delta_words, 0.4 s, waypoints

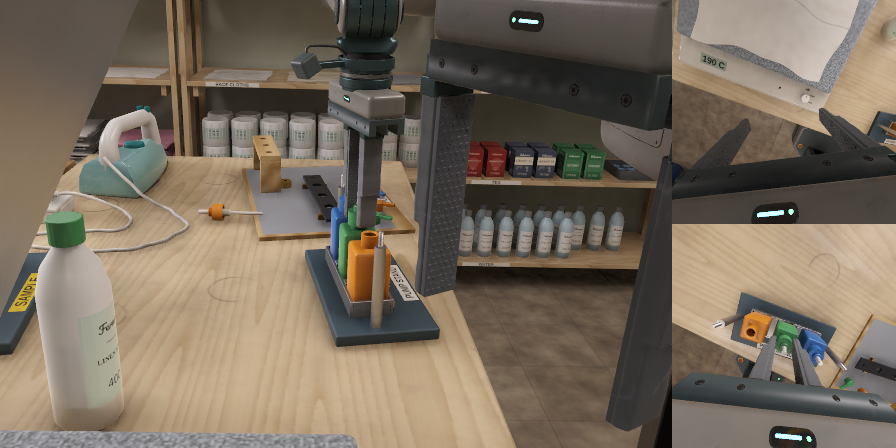R 40 296 805, 0 100 0, -38 0 92, 29. L 101 169 297, 0 100 0, -51 0 86, 128. Base. Camera 1278, 1 36 93, 100 -3 0

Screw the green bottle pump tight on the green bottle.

R down 1 cw 59 close 10 L right 0 B500500500
